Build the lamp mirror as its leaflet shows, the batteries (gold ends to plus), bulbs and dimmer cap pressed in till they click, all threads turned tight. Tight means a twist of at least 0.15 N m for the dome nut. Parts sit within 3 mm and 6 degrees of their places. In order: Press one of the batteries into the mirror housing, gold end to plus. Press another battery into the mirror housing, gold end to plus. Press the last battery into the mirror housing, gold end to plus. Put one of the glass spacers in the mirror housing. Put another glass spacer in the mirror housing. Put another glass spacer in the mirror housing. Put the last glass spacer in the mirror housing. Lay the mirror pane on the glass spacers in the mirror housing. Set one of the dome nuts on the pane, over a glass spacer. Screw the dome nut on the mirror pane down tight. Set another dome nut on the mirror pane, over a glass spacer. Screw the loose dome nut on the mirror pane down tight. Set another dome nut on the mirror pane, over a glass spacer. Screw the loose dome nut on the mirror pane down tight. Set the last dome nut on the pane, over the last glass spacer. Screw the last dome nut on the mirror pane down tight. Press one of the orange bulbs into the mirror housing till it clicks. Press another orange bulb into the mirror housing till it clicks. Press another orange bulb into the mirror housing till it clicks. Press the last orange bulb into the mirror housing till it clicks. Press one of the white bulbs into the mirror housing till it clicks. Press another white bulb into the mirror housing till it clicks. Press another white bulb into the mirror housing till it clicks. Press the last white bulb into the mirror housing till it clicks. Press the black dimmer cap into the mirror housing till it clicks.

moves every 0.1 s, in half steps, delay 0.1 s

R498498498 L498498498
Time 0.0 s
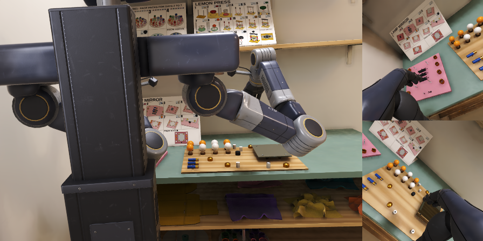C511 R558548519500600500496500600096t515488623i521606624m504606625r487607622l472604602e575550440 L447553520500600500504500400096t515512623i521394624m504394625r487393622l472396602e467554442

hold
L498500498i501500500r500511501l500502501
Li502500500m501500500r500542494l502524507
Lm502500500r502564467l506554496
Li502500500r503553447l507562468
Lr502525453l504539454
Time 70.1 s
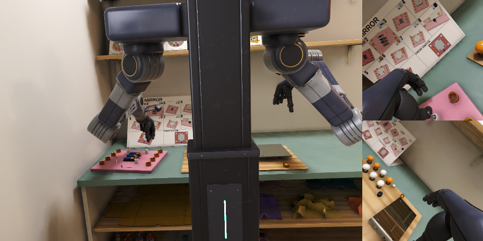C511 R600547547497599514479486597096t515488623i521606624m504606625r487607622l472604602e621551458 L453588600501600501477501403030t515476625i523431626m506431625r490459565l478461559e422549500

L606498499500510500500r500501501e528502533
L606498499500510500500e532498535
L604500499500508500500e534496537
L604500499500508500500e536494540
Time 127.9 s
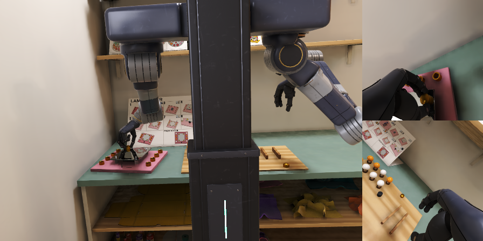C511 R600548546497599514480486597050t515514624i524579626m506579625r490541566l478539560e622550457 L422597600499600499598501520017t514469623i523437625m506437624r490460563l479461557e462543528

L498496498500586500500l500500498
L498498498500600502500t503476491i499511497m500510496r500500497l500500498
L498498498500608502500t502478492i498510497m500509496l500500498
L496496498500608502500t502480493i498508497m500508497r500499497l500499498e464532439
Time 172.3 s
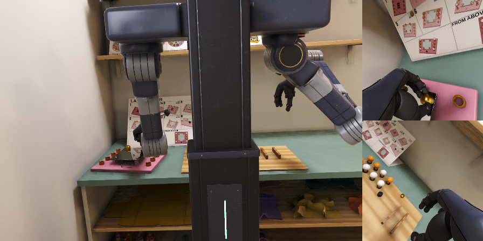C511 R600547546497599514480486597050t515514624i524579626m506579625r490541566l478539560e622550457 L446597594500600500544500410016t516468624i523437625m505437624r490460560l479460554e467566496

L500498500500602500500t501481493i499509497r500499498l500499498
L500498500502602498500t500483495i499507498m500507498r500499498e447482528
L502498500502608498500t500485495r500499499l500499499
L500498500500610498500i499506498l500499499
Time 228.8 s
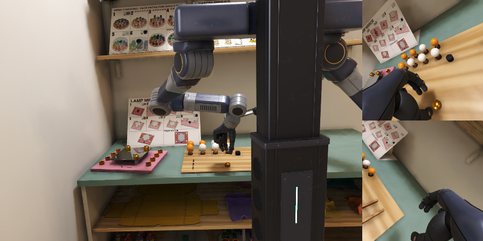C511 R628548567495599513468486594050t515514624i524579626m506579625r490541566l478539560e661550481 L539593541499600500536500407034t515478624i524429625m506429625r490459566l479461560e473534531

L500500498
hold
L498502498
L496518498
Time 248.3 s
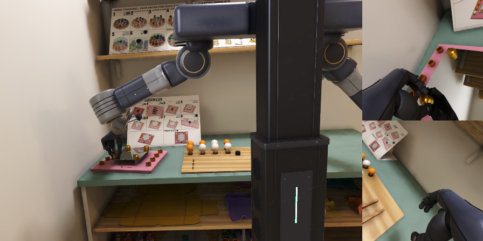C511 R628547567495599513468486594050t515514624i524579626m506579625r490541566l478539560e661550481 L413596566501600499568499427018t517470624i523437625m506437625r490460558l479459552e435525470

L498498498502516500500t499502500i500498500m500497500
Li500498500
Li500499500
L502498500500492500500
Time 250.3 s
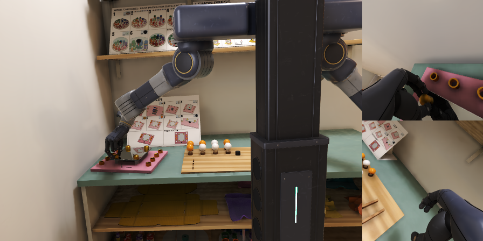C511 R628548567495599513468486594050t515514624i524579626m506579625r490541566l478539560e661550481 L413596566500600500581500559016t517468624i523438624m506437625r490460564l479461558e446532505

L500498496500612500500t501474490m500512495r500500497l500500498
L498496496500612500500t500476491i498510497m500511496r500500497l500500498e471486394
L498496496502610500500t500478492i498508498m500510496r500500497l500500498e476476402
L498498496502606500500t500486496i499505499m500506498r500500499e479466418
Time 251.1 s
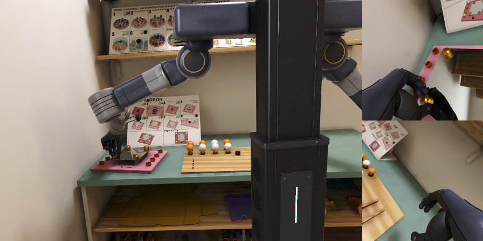C511 R628547567495599514468486594050t515514624i524579626m506579625r490541566l478539560e661550481 L414597566501600499561499421018t517470624i524438624m506436625r491460560l479460555e435524469

L500496500500422500500e514536539
L500496500502402500500
L498498500500394502500e521530586
L500498500498390502500t500500499i500501500
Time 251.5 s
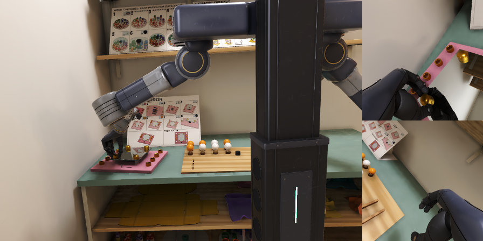C511 R628547567495599513468486594050t515514624i524579626m506579625r490541566l478539560e661550482 L413596566501600501595499467022t517472624i524436624m506434625r491460561l479461555e438532481

L500498500498390500500t500499499e530510610
L500500498500390500500
L500498498500394502500t498501501i500499501m500501501r499500505l500500504
L502498498498404500500t499495499i499500500m500502499r499500504e541478604
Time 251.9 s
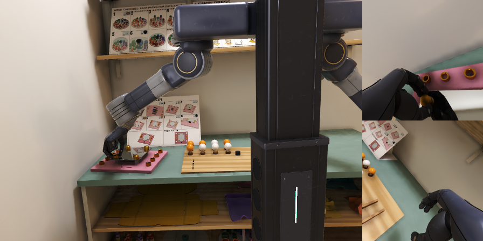C511 R628548568495599513468486594050t515514624i524579626m506579625r490541566l478539560e661550482 L413596566501600501592499539023t517473624i524436624m506434625r491460561l479461555e444534498

L502498498498414498500t500485497i499505499m500507498r500499501l500500501
L502496500500466500500t502474491i498512496m499512495r500500497l501500497
L502498498500536500500t503472490i498512496m499513495r500500497l501499497
L500498496500578500500i498513496m499515494r500500497l501499498
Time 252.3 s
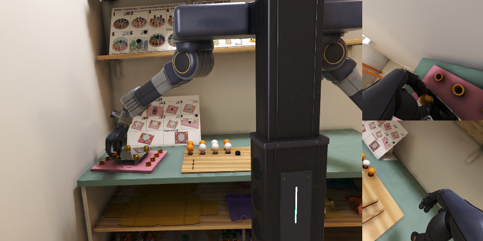C511 R628548568496599513468486594050t515514624i524579626m506579625r490541566l478539560e661550481 L413596566500600500559500581017t516469623i523437625m506435625r490460563l479461557e451530515

L499498494500596500500r500500497l500499498e460514408
L500496496500606500500t500475490m500512495l500500498
L500496498500610500500t499477491i499509497m500510496r500499497l500500498e463498393
L500498498502610500500t498480493i499508498m500508497r500499497l500499498
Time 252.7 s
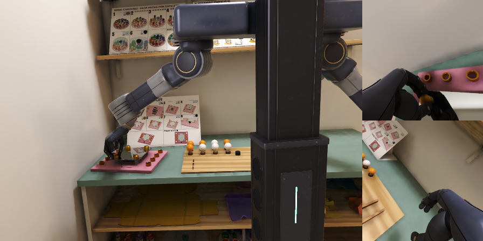C511 R628547567496599514468486594050t515514624i524579626m506579625r490541566l478539560e661550481 L413596566501600500597500525015t518469624i523439624m506438624r490460560l479460554e443534495

L500498498502610500500t497483494i499506498m500507497l500499498e475480400
L500498498502608500500t498489497i499504499m500505499l500500499
L500498496502598500500t500497499i500501499m500502499r500500501l500501501e479460436
L500498496502586500500t501501500i500499500m500500499
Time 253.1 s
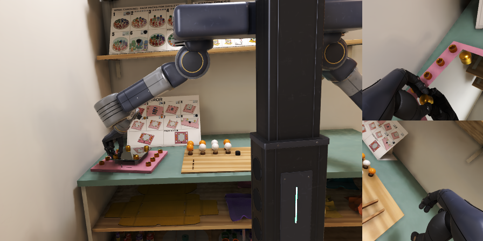C511 R628547567495599513468486594050t515514624i524579626m506579625r490541566l478539560e661550481 L413597566501600499584499446016t517469624i523439625m506437624r490459557l478459552e437530474

L498498498502540500500t501502500i500498500m500498500
L498496500502472500500t500503500i500498500m500498500
L500496500500428500500e514532535
L500496500500406500500
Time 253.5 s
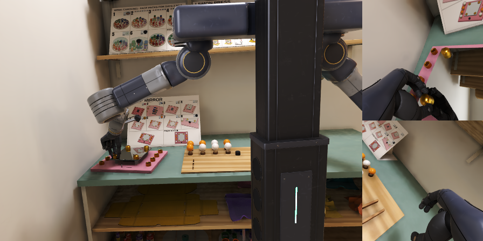C511 R628547567495599513468486594050t515514624i524579626m506579625r490541566l478539560e661550482 L413597566501600500568499427021t518472624i523436625m506435624r490459558l478460553e436527470

L498498500500394502500e519530583
L500500498500390502500r500500501
L500498500498390500500t499500500l500500501e530510610
L500498498498388500500
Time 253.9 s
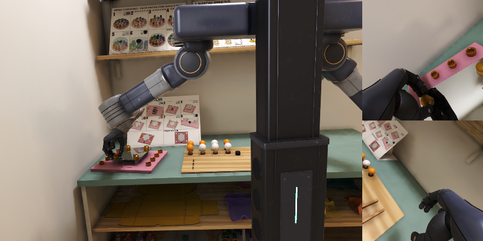C511 R628548567495599513468486594050t515514624i524579626m506579625r490541566l478539560e661550482 L413596566500600501600500493023t518473624i524436625m506434625r490459559l478460553e440533485

L500498498498390502500t497496501i500502501m500503501r500501507l501501506
L502500498498402500500t498497499i500499500m501500500e541482604
L502498500500412500500t499488497i499504499m500504499r500500504l501500503
L502496498500454500500t502479492i499508497m500508496r500499498l500499498
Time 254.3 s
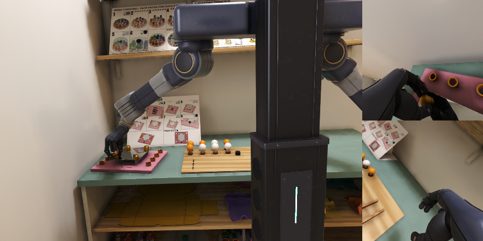C511 R628548568496599513468486594050t515514624i524579626m506579625r490541566l478539560e661550481 L413596566500600500574500567021t515472625i524436625m506436625r490460564l479461558e448532508

L502498498500522500500t503476492i499510497m499510496r500500497
L500498496500570500500t503476491i499511496m499513494r500500497
L499496494500594500500t502475490i498511496m499514494r500500497l501500498e458516408
L500496496500606500500i498511497l501499498
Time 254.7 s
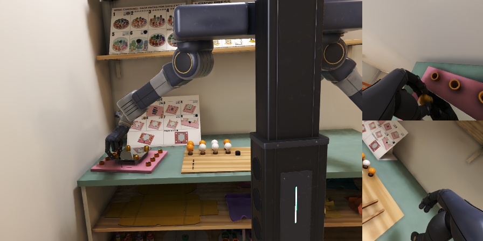C511 R628548568495599513468486594050t515514624i524579626m506579625r490541566l478539560e661550481 L413597566500600500577500564016t517468623i523439624m506436624r490460562l479460556e448533507

L500496496500610500500t499476491m500512496r500500497l500499498e463500393
L500496496500610500500i499510497m501511496r500500497l500500498
L500496496502612500500t497478492i499509497m501510496l500500498e473482398
L500496496502610500500t497484495i499506498m500507497
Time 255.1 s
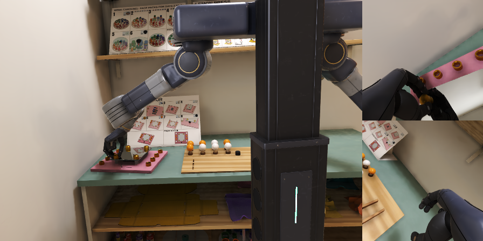C511 R628547567495599513468486594050t515514624i524579626m506579625r490541566l478539560e661550481 L413597566501600499599499489015t518468624i523440625m505438624r491460559l479459554e440534485

L500496496502600500500t499494498i499502499m499503499r500500501l500499500e481462430
L500498496502590500500t501500500i500499500m499500500l500500501
L498496498502570502500t501502500i500498500m500499500
L498496498502536502500t500503500i500497500m500497500
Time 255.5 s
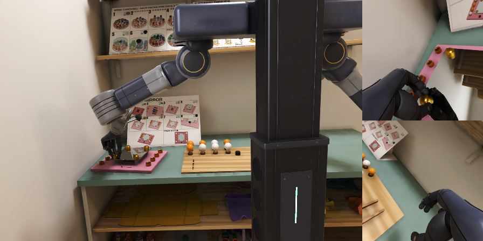C511 R628547567496599513468486594050t515514624i524579626m506579625r490541566l478539560e661550481 L413597566501600499560499420018t519470624i523438625m505437625r491460559l479459553e435524468

hold
Lm500499500
hold
L502498498500484500500t499499500e501504506
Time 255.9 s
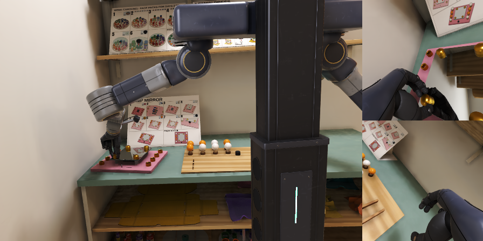C511 R628547567495599513468486594050t515514624i524579626m506579625r490541566l478539560e661550481 L413596566500600500552500415023t519473624i523435625m505434625r491460559l479459554e435524468

L502498498500452500500t499499499
L502498500500428500500
L500498500500408500500e516536555
L500498500500396500500
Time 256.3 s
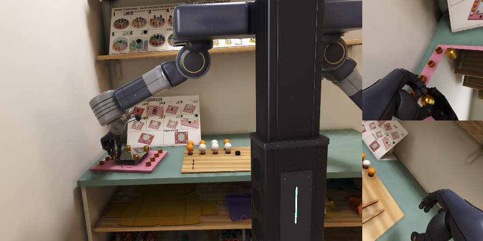C511 R628547567496599513468486594050t515514624i524579626m506579625r490541566l478539560e661550481 L413596566500600500576500435023t518472623i523435625m505435625r491460559l479459554e437529471

L500498500500390502500t500500501e522524598
L502498500498390502500
L502498498498390500500e534502613
L502500498498390500500t498501501i500501501m501502501r499500507l500502506
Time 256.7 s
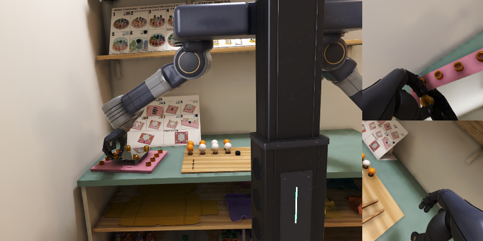C511 R628547568496599513468486594050t515514624i524579626m506579625r490541566l478539560e661550481 L413596566500600501598500521023t517473624i523435625m505435625r491460559l479459554e443534496

L502498498498400500500t498497499i500499500m501500500
L502498498500410500500t499487497i500504499m500505498r500500504l500501503
L502498498500442500500t501476493i499510497m500510496r500499498l501499498
L502498498500510500500t503471489i498514496m499514494r500500497e494498497
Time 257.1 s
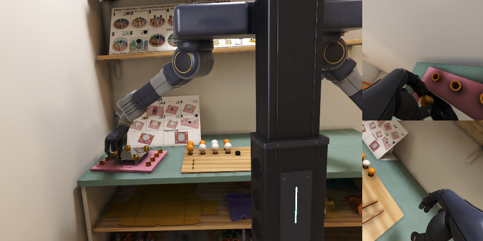C511 R628548568496599513468486594050t515514624i524579626m506579625r490541566l478539560e661550481 L413596566500600501564500577021t515472624i523436625m506436625r490460565l478461559e450532512

L500498496500564500500r500500497l501499497e467518439
L499498494500590500500t502475490m499515494r500500497l500500498
L500498496500602500500t500478492i499509497m500512495l500500498e460512402
L500498498500608500500t498478492m500511496r500500497l500500498
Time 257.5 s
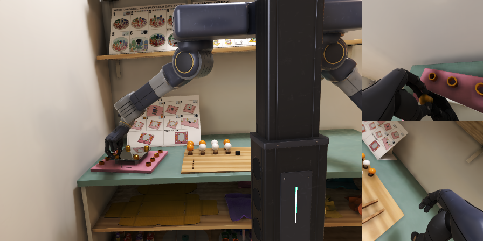C511 R628547567495599513468486594050t515514624i524579626m506579625r490541566l478539560e661550481 L413597566500600500590500543015t518468624i523439624m505438624r490460561l479460555e444534497

L500496498500610500500t497480493i500507498m501508497r500499497l500499498e469494393
L500496498500612500500t497483494i499505498m501507497l500499498e473484396
L500498496502612500500t497486496i499504499m500506498e476474404
L500498496502604500500t499494498i499502499m499503499
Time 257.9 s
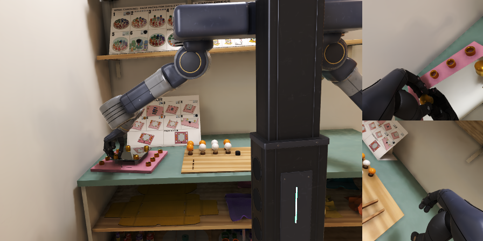C511 R628547567495599513468486594050t515514624i524579626m506579625r490541566l478539560e661550481 L413597566501600499596499473016t518469624i524439624m506438625r490459558l478459553e439533481

L500498496502592500500t501500500i500501500m499500500r500501501l500501501e481458452
L498498498502564500500t500502500i500499500m500499500
L498496498502500500500t500503500i500498500m500498500
L498496498502444500500i500498500m500497500
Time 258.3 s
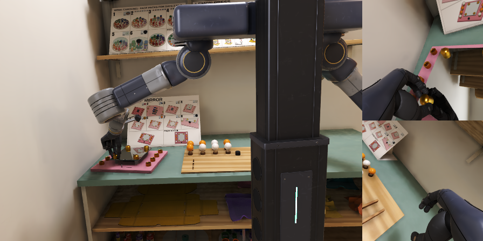C511 R628547567496599513468486594050t515514624i524579626m506579625r490541566l478539560e661550482 L413597566500600499560499420019t519471624i523438625m505437625r490460559l478460553e435525469

L500496500500414502500m500498500e517538548
L502498500500398502500i500499500
L500498500500392502500e522524594
L500498500498390500500i500501500
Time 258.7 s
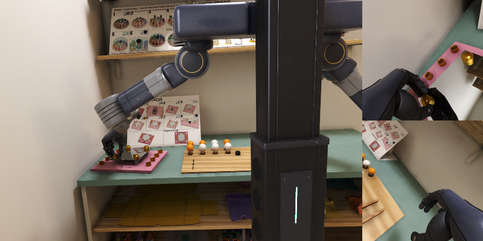C511 R628547567496599513468486594050t515514624i524579626m506579625r490541566l478539560e661550482 L413596566501600501597500476023t518473624i523436625m505434625r490460559l478460553e440534483

L502498500498390500500t499500500i500501500r500500501l500500501e530502613
L502500498498390500500t497500500i500499501m501500501r500500506l501501505
L500498498500398500500t497498500i500499500m501500500r500500507l501501506
L504498498500408500500t499490498i500503499m501504499r500499504l501500504
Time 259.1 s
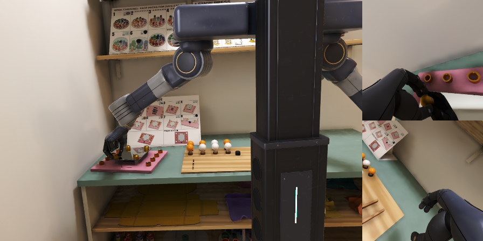C511 R628548568495599513468486594050t515514624i524579626m506579625r490541566l478539560e661550482 L413596566500600500588500547024t517474624i523436625m506434625r490460560l478460555e445534501

L504498498498432500500t501479494i499509497m500509496r500499499l500499499
L502498498498496500500t503471489i498513496m499513495r500500497e503490512
L500498498500556500500r500500497e472512447
L500498496500586500500i498513496m499513495r500500497l501500498
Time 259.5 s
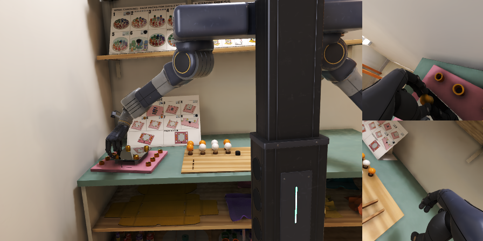C511 R628548568495599513468486594050t515514624i524579626m506579625r490541566l478539560e661550481 L413596566500600500562500578017t516469623i523437624m506436624r490459563l479460557e450531513

L500496496500600500500t501475490i499512496l501499498e460514404
L500496496502608500500r500500497l501499498
L500498498502612500500t499477491i499510497m500510496l500500498e466498391
L500496498500612500500t498479492i499509497m501509496r499499497l500500498
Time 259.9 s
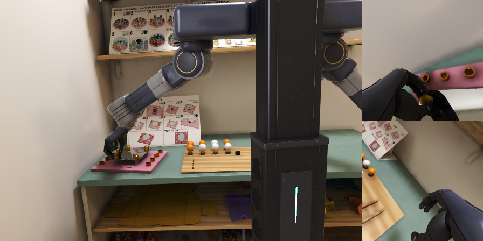C511 R628547567495599513468486594050t515514624i524579626m506579625r490541566l478539560e661550481 L413597566501600500598499518016t518469624i523439624m505438624r491459560l479459555e442535493

L500496498500612500500t498481493i499507498m501508497l500500498e478478404
L500496498502604500500t499490497i499504499m500504499r500500499l500500499e480466420
L500496498502594500500t501500500i499500500m499501500r501501501l500500501
L498496498502576500500t500501500i500499500m499499500e482460466
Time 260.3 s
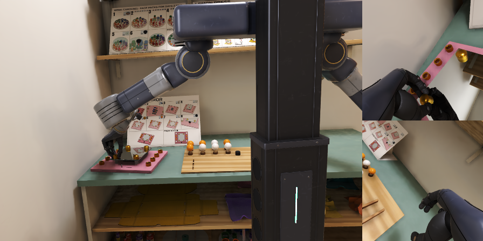C511 R628547567495599513468486594050t515514624i524579626m506579625r490541566l478539560e661550481 L413597566501600499581499441017t517469624i524439625m506437624r490459557l479459552e437530473

L498498498502514500500t500502500i500498500m500498500
L500496498502452502500r500500501
L502496500502418502500e517536543
L500496500500402500500
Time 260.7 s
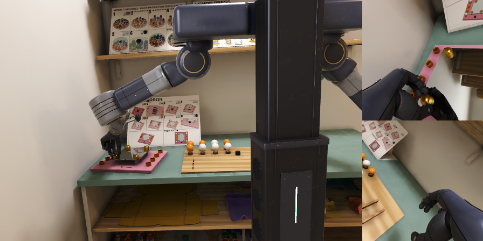C511 R628547567495599513468486594050t515514624i524579626m506579625r490541566l478539560e661550482 L413596566500600499572499431022t518472624i524436625m505435625r491460559l479459554e437529470

L498498500500392500500e522526592
L500500500500390502500
L502498500498390502500e530506612
L502498498498390500500
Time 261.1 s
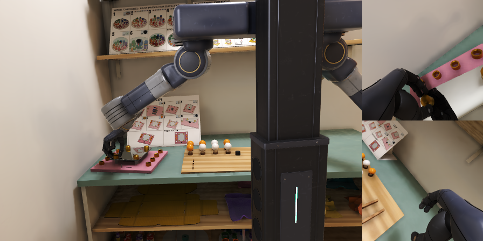C511 R628547567496599513468486594050t515514624i524579626m506579625r490541566l478539560e661550481 L413596566500600501600500502023t517473624i524436625m505435625r491460559l479459554e441535488

L500498500498396500500t498498500i500499500m501500500r499500507l500502506
L502498498498406500500t499489497i499504499m501504499r499500505l500501504e541474600
L502498498500422500500t500478494i499509498m500509497r499499501l500500501
L502498498500480500500t502472489i498513496m499512495r500500497
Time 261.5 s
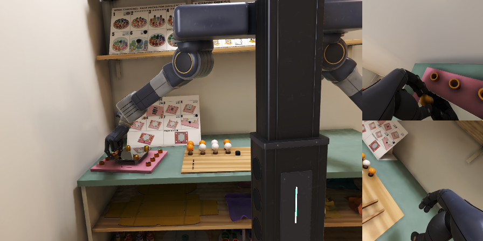C511 R628548568496599513468486594050t515514624i524579626m506579625r490541566l478539560e661550481 L413596566500600500564500577020t516471624i523437625m506436625r490460564l478461558e451531515

L502498498500546500500t503474490m499512495r500500497
L500498496500582500500t503474490i498513495m500514494r500500497l501499498e463522417
L499496494500600500500t501476491i499512496l501499498
L500496496500608500500m500512495r500499497l501499498e461508394
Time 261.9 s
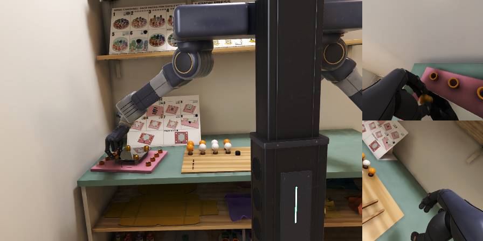C511 R628548568495599513468486594050t515514624i524579626m506579625r490541566l478539560e661550481 L413597566500600500581500559016t517468623i523438624m506437624r490460561l478460555e447534505

L500496498500610500500t499477491i499509497m499510496r500499497l500500498
L500496498502612500500t499480493i498507498m499509497l500500498e473490392
L500496498502612500500t498482494i498506498m500507497r500499498l500500498
L500496496502608502500t499489497i499504499m500505499l500500499e479468416
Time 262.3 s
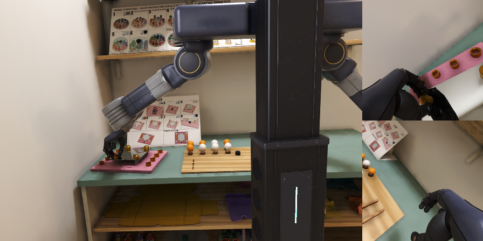C511 R628547567495599513468486594050t515514624i524579626m506579625r490541566l478539560e661550481 L413597566501600500596499471016t518469624i523439624m506437624r490459557l479459552e439533477

L500496498502596500500t500498500i501501500m500501500r500500501l500500501
L500498498502586500500t500501500i501499500m500499500
L498496498502556502500t500502500i500498500m500498500
L498496498502522502500m500498499
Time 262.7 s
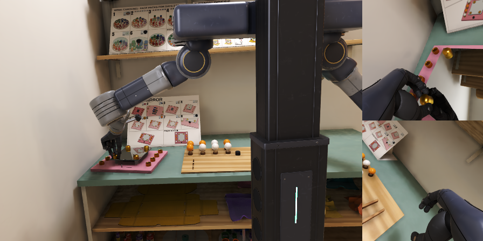C511 R628547567496599513468486594050t515514624i524579626m506579625r490541566l478539560e661550481 L414597566501600499560499420018t518470624i524438625m506437625r490458558l478459553e436527469

hold
hold
L502498498500466498500t499500499e503512510
L502498498500432500500
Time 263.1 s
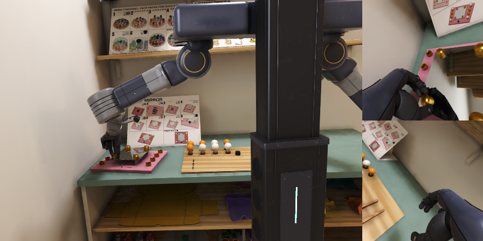C511 R628547567495599513468486594050t515514624i524579626m506579625r490541566l478539560e661550482 L413596566500600500556500417022t518473624i524436625m506435624r490459558l478459553e436526468

L500496500500414502500
L500496500500400500500e519534570
L500498500500390500500t500499500
L500500500500390502500e525516606
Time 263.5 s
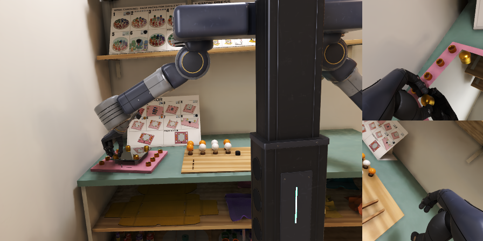C511 R628547567496599513468486594050t515514624i524579626m506579625r490541566l478539560e661550482 L413596566501600500592499461023t517473623i524436625m506435624r490459558l478459553e439533477

L502500498498390502500
L502498498498390500500e536494615
L502500498498394500500t498502501i500502501m501502502r500501508l501502507
L502498498498406500500
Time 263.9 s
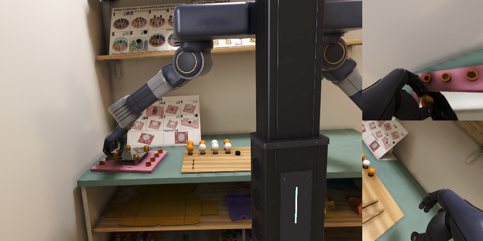C511 R628547568496599513468486594050t515514624i524579626m506579625r490541566l478539560e661550481 L413596566500600501591499542023t517473624i524436625m506435624r490459558l478459553e445535499

L504498498498422500500m501503501
L504498498500480500500t500492499i500503499m500502499r500500501l500500501
L502498498500546500500t501482495i499507497m499507496r500500497l500500498e475514452
L500500496500582500500t502474492i498512496m499511495
